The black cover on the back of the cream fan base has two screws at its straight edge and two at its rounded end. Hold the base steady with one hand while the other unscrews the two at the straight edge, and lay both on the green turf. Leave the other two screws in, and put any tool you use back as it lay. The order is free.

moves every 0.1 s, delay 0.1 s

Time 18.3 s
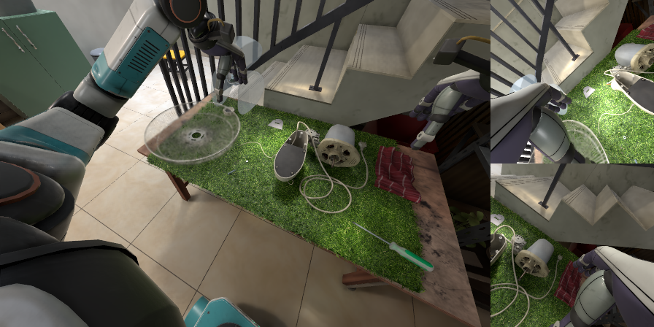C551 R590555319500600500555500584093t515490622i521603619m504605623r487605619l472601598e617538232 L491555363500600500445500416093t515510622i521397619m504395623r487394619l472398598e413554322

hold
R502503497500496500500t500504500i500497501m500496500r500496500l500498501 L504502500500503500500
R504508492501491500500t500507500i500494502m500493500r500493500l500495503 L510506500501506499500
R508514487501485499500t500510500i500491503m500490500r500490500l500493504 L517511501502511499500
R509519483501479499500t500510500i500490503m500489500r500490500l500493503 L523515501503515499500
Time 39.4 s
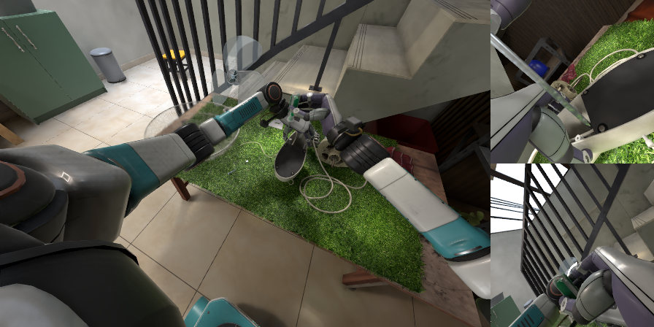C551 R536564358414513549543469585020t515529622i521563623m505563623r488559620l473560608e598573240 L552613371524597508411518542071t515494622i521404621m504412623r488413620l472412605e464574324

hold
R500503500499500499500
R501506500
R502507500498501500500
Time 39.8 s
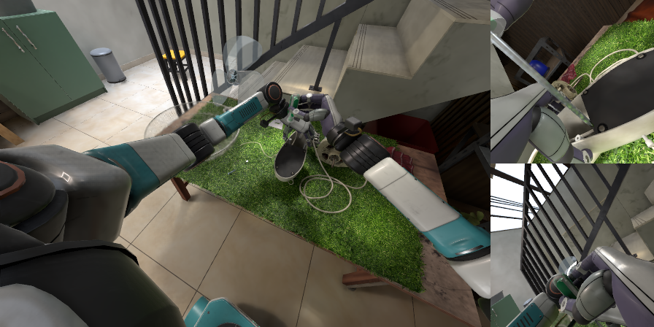C551 R536565358414514549543469585020t515529622i521563623m505563623r488559620l473560608e598573240 L552613371524597508411518542071t515494622i521404621m504412623r488413620l472412605e464574324

R501506500498501500500
R500503499t500514495i500492498r500495498
hold
hold
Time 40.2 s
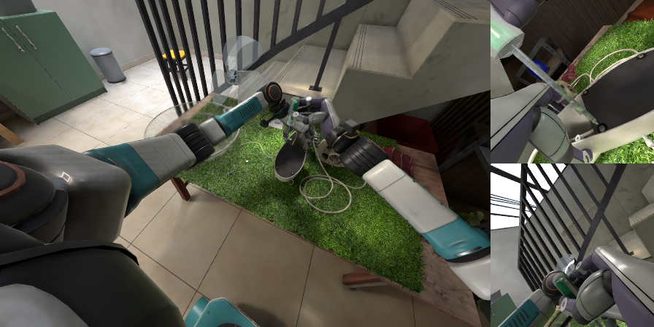C551 R536567358414515549544471585019t515529621i521563623m505563623r487559620l473560608e598574239 L552613371524597508411518542071t515494622i521404621m504412623r488413620l472412605e464574324

R500499500
hold
R500500500
R499500501
R499501501
R500501500
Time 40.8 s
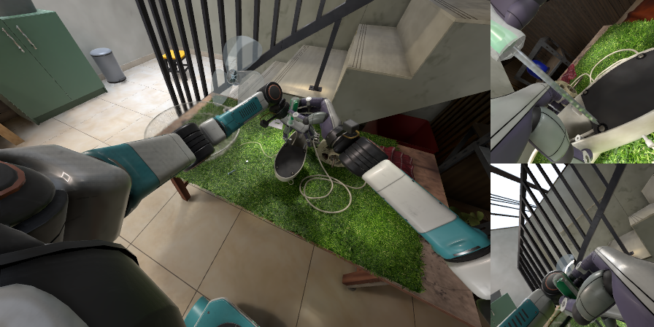C551 R536567358414515549544471585019t515529621i521563623m505563623r487559620l473560608e597574239 L552613371524597508411518542071t515494622i521404621m504412623r488413620l472412605e464574324

R500502500
R500502500
hold
hold
R500504500500500500500t501522492i500488497m500495498r501495498
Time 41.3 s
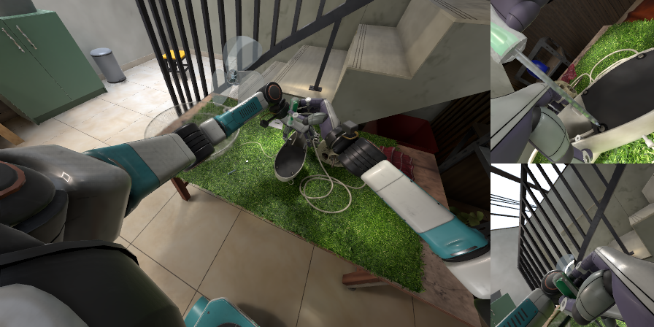C551 R536568358414515549544471585019t516529621i521563623m505563623r487559620l473560608e597574240 L552613371524597508411518542071t515494622i521404621m504412623r488413620l472412605e464575324

R500506500501499500500t501527489i499485496m500493498r501494497
R501505501500493499500t501527489i499484496
R501504502498487498500t500527489i499483496l500499500
R503504503498484497500m500493497r500495498
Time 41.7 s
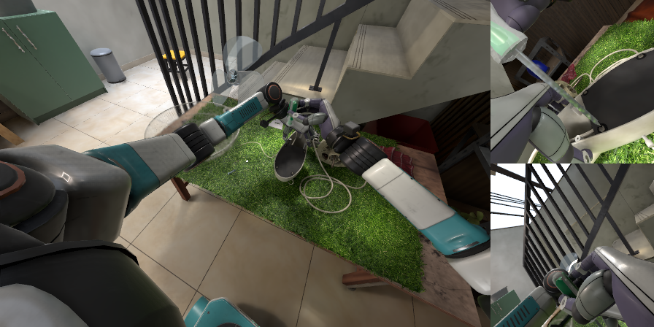C551 R536568358410515540534470589018t517530621i522563623m504562623r488558619l473559608e600568242 L552613371524597508411518542071t515494622i521404621m504412623r488413620l472412605e464575324

R503504503498482497500e506465521
R502504503497481496500
R501504503497480496500
R502504504497479496500
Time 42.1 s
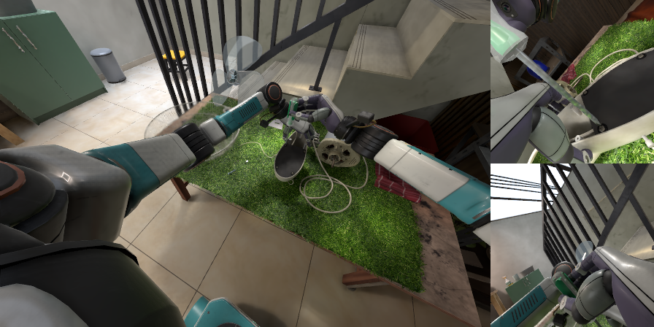C551 R536569359403520513507471596018t517529622i522563623m504561623r487558618l473559608e600554252 L552613371524597508411518542071t515494622i521404621m504412623r488413620l472412605e464575324

R501502504498479496500
R500502503498481496500
R500501502498484497500t499528488m500495498r501497499
R500499501499490498500
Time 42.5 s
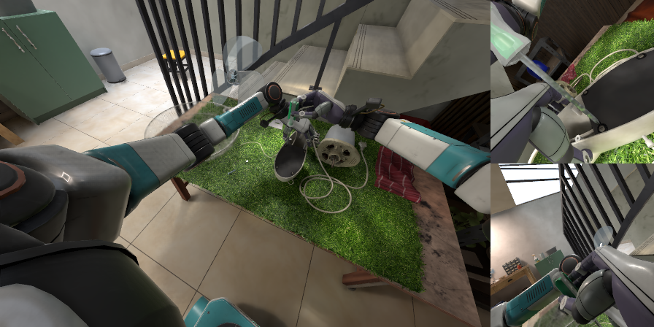C551 R536569359404524488482474595018t517529622i522563623m504561623r487558618l473559608e592548263 L552613371524597508411518542071t515494622i521404621m504412623r488413620l472412605e464575324

R499497499500497499500
R500497498501506500500
R501498498502513502500
R501499496502517503500
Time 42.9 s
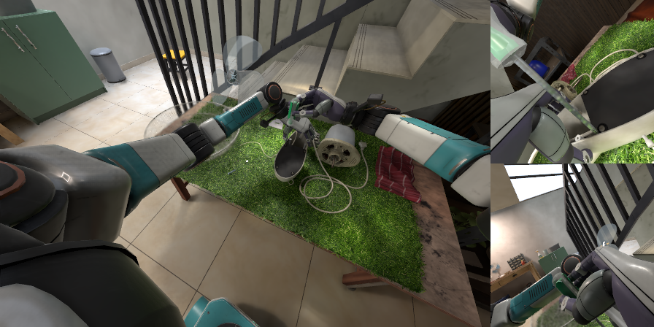C551 R536568359404525489482474595018t515529622i522562623m504562623r488559619l473559608e590547265 L552613371524597508411518542071t515494622i521404621m504412623r488413620l472412605e464574324

R500500496501519503500
R500499496501520503500
R499499496502519503500
R499500497502518503500
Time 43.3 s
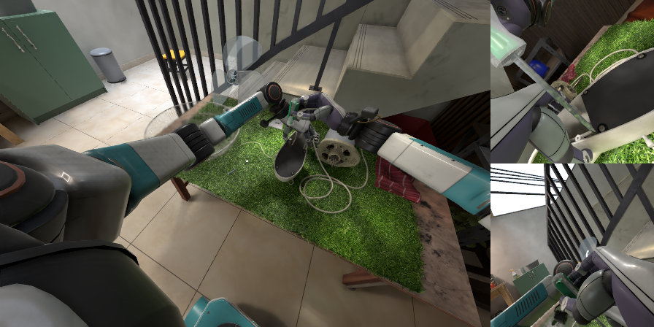C551 R536568358404521517511472595018t515529622i522562623m504562623r488560619l473559608e600553252 L552613371524597508411518542071t515494622i521404621m504412623r488413620l472412605e464574324

R499500497502517503500
R499500497502517503500
R499500497501518503500
R498500497501520503500
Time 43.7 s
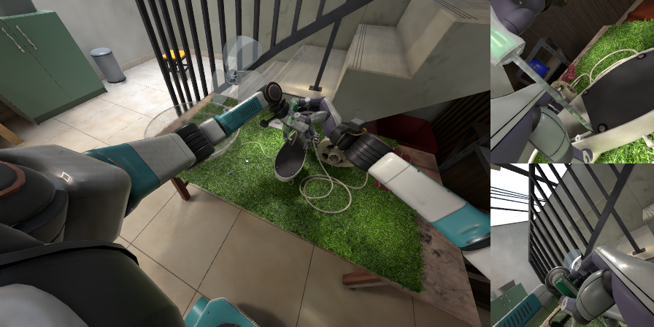C551 R536568358411516542536470588018t515529622i522562623m504562623r488560619l473559608e600566243 L552613371524597508411518542071t515494622i521404621m504412623r488413620l472412605e464574324

R497499497502521503500
R497500497503522504500
R497500497503524504500e436554486
R496501497503525504500
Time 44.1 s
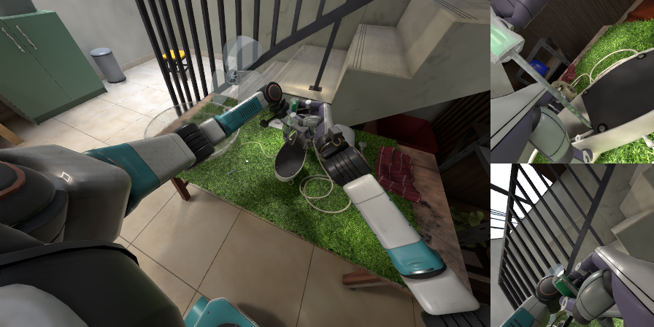C551 R536568358431510572567470568018t515529622i522562623m504562623r488560619l473559608e578594233 L552613371524597508411518542071t515494622i521404621m504412623r488413620l472412605e464574324

R496500498503526505500
R496501498502528505500e406527494
R495501498502529505500e417512499
R493500499503528505500e436502506
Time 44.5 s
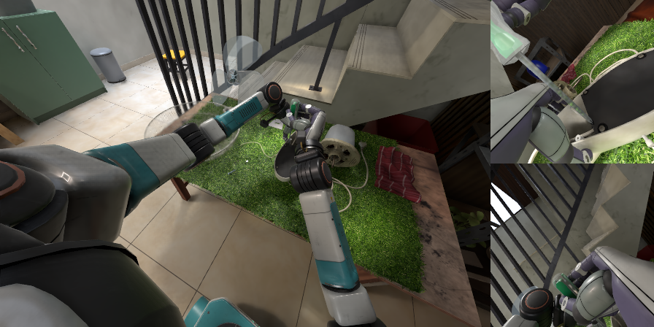C551 R537569357460505592588474539018t515529622i522562623m504562623r488560619l473559608e550606230 L552613371524597508411518542071t515494622i521404621m504412623r488413620l472412605e464575324

R492499500503527504500e458495514
R492498500503526504500e477490520
R493498500503524504500t503528488m500493498e488487524
R494498501503519503500e494487524
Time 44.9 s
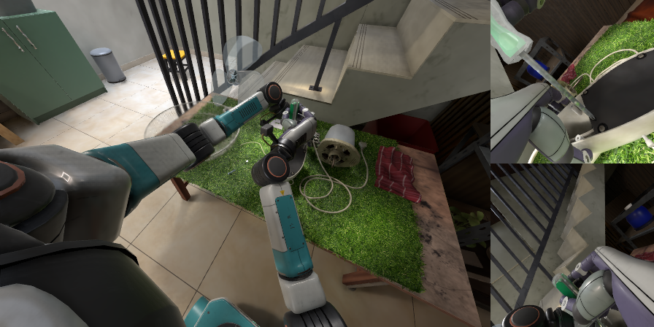C551 R536569357500500600598479500018t515529622i522562623m504562623r488560619l473559608e531605235 L552613371524597508411518542071t515494622i521404621m504412623r488413620l472412605e464575324

R495499501502514502500e496489520
R497499500501508501500e498494512
hold
hold
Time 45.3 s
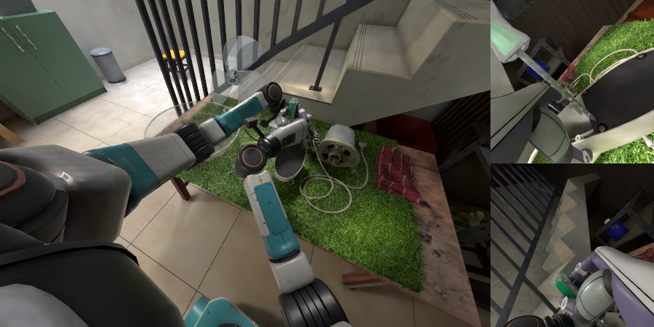C551 R535568357518498598597482482018t515529622i522562623m504562623r488560619l473559608e529600243 L552613371524597508411518542071t515494622i521404621m504412623r488413620l472412605e464574324

hold
R500496500500498499500t503527489i498486496
R500494499499496499500t502526490m501494497e512501500
R501495499499491499500e526503497
R502498499499486499500t502524490i499487496e538504493
